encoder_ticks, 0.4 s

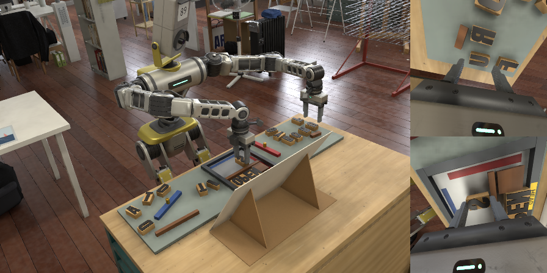R joints 102 4 -112 80 -74 72 -19, 451 30 57, -1 0 -100, 100 0 -1, 50. L joints 66 67 -59 82 80 -97 104, 457 450 74, 0 -1 -100, -100 -3 0, 64. Torso joints 381. Base. Camera 1405 -774 904, -71 48 -51, 60 79 -10
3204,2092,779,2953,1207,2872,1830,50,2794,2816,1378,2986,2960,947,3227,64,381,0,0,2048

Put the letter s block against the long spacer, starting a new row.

3185,2084,773,2921,1201,2867,1810,42,2795,2815,1378,2985,2960,947,3227,64,382,0,0,2048
